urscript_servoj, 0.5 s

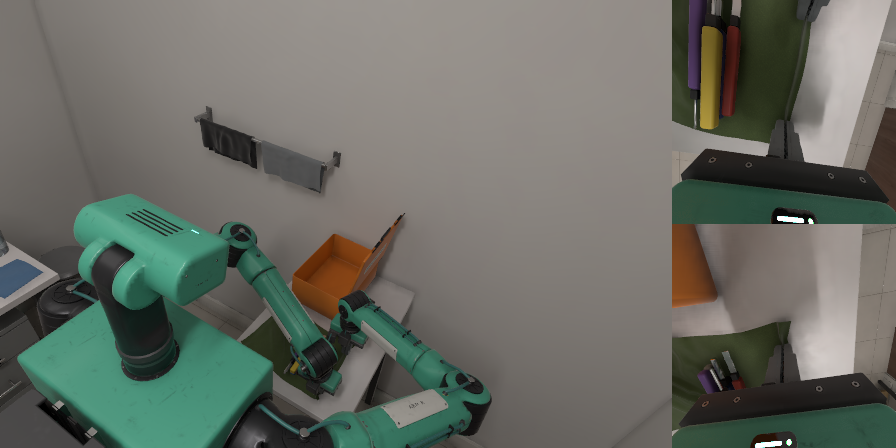R joints 70 34 -92 98 71 -80 65, 562 -133 16, 1 0 -100, 2 -100 0, 2. L joints 81 -4 -112 101 -115 76 -67, 411 -132 16, 20 1 -98, 1 -100 -1, 2. Torso joints 653. Base. Camera -138 -368 1063, 72 33 -61, 49 -87 10
servoj([1.2275, 0.5935, -1.6024, 1.7174, 1.2395, -1.3886, 1.1418]) # right
rq_move(251) # right
servoj([1.4143, -0.0694, -1.9498, 1.7676, -2.0051, 1.3285, -1.1756]) # left
rq_move(251) # left
set_torso([0.653])
set_base([0.000, 0.000, 0.0000])

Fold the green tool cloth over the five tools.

servoj([1.2222, 0.6165, -1.5971, 1.7245, 1.2391, -1.3857, 1.1342]) # right
rq_move(248) # right
servoj([1.4109, -0.0905, -1.9455, 1.7447, -1.9991, 1.3294, -1.1816]) # left
rq_move(249) # left
set_base([0.000, 0.000, 0.0003])
